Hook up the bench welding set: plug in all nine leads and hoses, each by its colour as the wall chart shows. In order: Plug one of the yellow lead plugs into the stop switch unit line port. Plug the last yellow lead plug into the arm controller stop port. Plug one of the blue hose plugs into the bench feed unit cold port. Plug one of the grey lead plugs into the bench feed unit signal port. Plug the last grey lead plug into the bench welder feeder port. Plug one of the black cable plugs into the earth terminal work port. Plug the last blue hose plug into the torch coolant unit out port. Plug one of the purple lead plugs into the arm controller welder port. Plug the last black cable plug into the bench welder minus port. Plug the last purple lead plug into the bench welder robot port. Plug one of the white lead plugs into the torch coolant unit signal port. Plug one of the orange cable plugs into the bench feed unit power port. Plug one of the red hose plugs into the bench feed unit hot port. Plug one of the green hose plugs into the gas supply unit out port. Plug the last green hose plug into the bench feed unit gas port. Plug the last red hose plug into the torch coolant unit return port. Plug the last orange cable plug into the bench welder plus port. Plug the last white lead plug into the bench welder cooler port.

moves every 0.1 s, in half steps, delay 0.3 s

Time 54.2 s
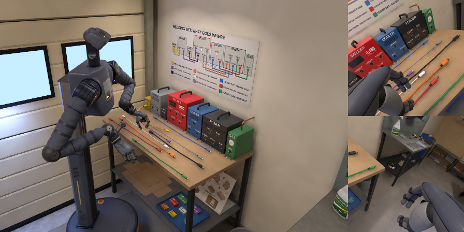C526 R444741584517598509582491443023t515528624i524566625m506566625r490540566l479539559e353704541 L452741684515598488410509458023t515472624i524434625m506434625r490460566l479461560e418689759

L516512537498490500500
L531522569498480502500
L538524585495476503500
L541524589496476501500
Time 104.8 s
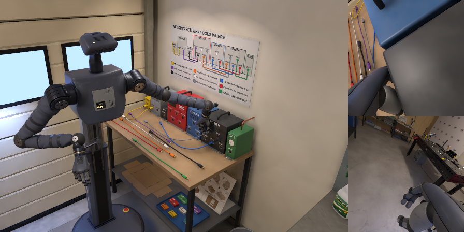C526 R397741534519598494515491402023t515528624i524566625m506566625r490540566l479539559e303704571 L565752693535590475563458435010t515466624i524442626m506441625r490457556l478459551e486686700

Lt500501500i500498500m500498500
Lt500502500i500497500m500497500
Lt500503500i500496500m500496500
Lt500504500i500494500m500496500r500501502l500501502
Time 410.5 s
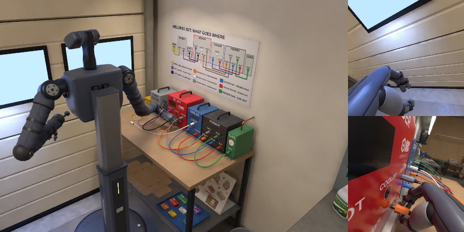C526 R509769756555583507560466428013t514533624i523560625m506562625r490543556l478541551e447714698 L310741637498598519594509466023t515472624i523434625m506434625r490460566l479461559e319702540

R514500518t505529487m500485493
R512500517
R514500518500498498500
R518500519
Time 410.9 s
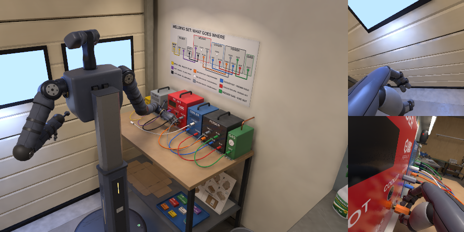C526 R510769757555583506560466428013t514533624i523560625m505562625r490543556l478541551e448713700 L310741637498598519594509466023t515472624i523434625m506434625r490460566l479461559e319702540

hold
hold
R509502512
hold
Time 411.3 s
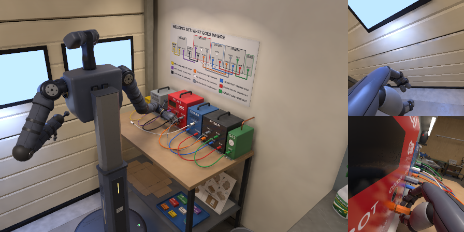C526 R512769758555583506560465428012t513534624i523560625m506562625r490543556l478541551e448711702 L309741637498598519594509466023t515472624i523434625m506434625r490460566l479461559e319702540

R510502510t508527489m500485493
R503502503t508524491i498487496m500487494
R495502493t508523491i498488496
R494502492t506522492i498489496m499488494
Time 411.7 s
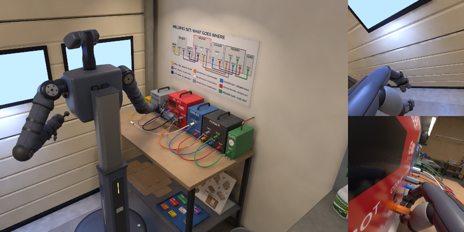C526 R512769758555583506560465428012t513534624i523560625m506562625r490543556l478541551e448711702 L309741637498598519594509466023t515472624i523434625m506434625r490460566l479461559e319702540

R495502493t505521492
Rt504521493i498490496m499489495
Rt504520493
Rt503517494i499492497m499491496
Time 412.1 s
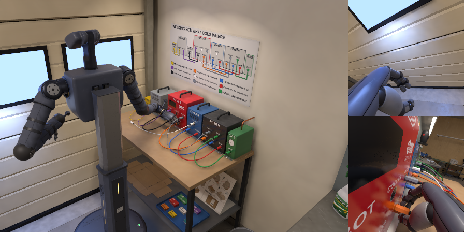C526 R511769758556583507560466428013t515533624i523560625m507562625r490543556l478541551e448713699 L310740637498598519594509466023t515472624i523434625m506434625r490460566l479461559e319702540

Rt501508498i500497499m500496498
Rt499500500i500501500m500501500
Rt500498500i500502500m500502500
Rt500498500i500503500m500503500
Rt500497499i500504500m500504500
Rt499495499i500505500r500498504l500500502
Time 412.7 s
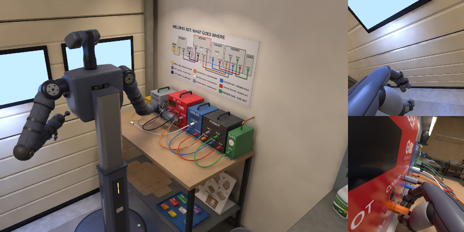C526 R511769757556583507560466428016t516531625i524561625m507563625r490543556l478541551e448713699 L310741637498598519594509466023t515472624i523434625m506434625r490460566l479461559e319702540

Rt499497500r500499503l500499503
Rm500501500r500498507l501498506
Rr500499504
R498498500r500500504l500500503
